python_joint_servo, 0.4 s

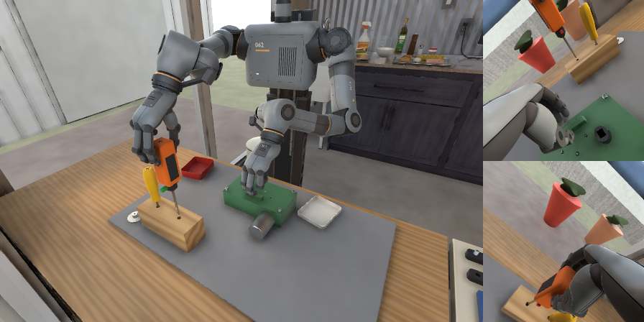R joints 83 20 -58 50 46 -76 55, 784 -46 277, -1 -1 -100, 98 -17 -1, 36, tips 17 20 124, 26 72 124, 6 72 125, -14 42 57. L joints 25 21 -29 103 14 -80 31, 613 103 104, 0 -1 -100, -99 17 0, 24, tips 17 -27 123, 25 -67 124, 6 -67 125, -13 -40 66. Torso joints 668. Camera 1143 325 548, -76 -38 -53, -42 91 -4
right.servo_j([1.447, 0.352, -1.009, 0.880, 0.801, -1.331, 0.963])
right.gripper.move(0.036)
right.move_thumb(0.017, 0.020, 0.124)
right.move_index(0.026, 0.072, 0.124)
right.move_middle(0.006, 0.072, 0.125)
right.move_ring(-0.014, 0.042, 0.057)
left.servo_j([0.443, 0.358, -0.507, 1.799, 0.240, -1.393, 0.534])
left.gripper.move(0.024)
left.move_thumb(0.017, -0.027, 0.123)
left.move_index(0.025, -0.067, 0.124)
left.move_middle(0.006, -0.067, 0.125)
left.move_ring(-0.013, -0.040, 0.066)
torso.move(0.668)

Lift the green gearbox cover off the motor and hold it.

right.servo_j([1.443, 0.349, -1.011, 0.874, 0.797, -1.327, 0.967])
right.gripper.move(0.021)
right.move_thumb(0.020, 0.051, 0.114)
right.move_index(0.025, 0.057, 0.120)
right.move_middle(0.006, 0.056, 0.119)
right.move_ring(-0.013, 0.042, 0.057)
left.servo_j([0.436, 0.350, -0.524, 1.777, 0.216, -1.374, 0.546])
left.move_middle(0.006, -0.067, 0.124)
left.move_ring(-0.013, -0.040, 0.067)
